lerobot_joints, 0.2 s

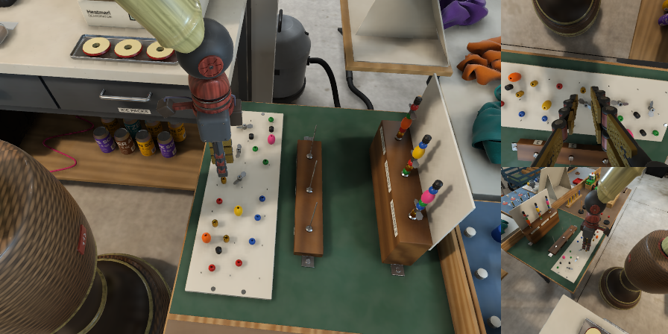R joints -8 13 29 106 0 30 14, 521 65 70, 2 0 -100, 10 99 0, 22. Torso joints 253. Camera 514 -365 665, 9 57 -82, 99 -16 -1
{"j1.pos": -7.6, "j2.pos": 13.4, "j3.pos": 28.7, "j4.pos": 106.3, "j5.pos": -0.2, "j6.pos": 30.3, "j7.pos": 13.5, "grip.pos": 17, "t1.pos": 253.0}

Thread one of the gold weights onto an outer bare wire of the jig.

{"j1.pos": -7.5, "j2.pos": 14.9, "j3.pos": 28.9, "j4.pos": 105.2, "j5.pos": -0.3, "j6.pos": 30.6, "j7.pos": 12.8, "grip.pos": 17, "t1.pos": 253.1}
